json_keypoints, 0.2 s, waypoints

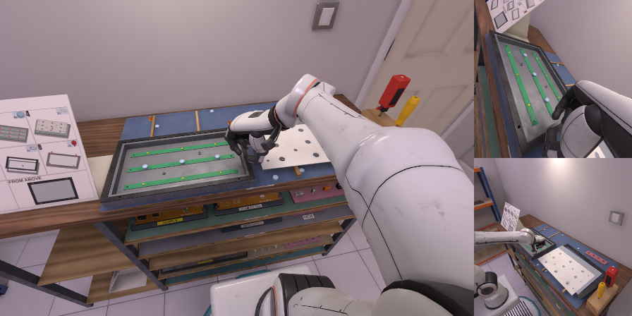R 469 24 63, 5 2 -100, 78 62 5, 8, tips 24 45 155, 25 88 157, 9 62 105, -14 57 93, -30 56 84. Base. Head -11 46. Camera 19 140 538, 68 -14 -72, -20 -98 0
{"arm": {"points": [462.6, 21.9, 182.9, 457.6, 15.8, 62.3, 479.7, 33.2, 63.8], "thumb": [24.1, 45.4, 155.0], "index": [24.8, 88.0, 156.6], "middle": [8.7, 61.7, 105.2], "ring": [-13.7, 57.2, 93.3], "little": [-30.5, 55.7, 84.4]}, "base": [0.0, 0.0, 0.000], "head": [-0.200, 0.801]}

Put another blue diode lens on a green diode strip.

{"arm": {"points": [453.2, 0.0, 181.6, 447.1, -7.6, 61.2, 466.2, 13.0, 62.2], "thumb": [24.2, 45.5, 155.0], "index": [24.4, 88.1, 156.4], "middle": [8.8, 61.6, 104.5], "ring": [-13.8, 56.7, 92.8], "little": [-30.3, 55.7, 84.5]}, "base": [-0.1, 0.0, 0.000]}
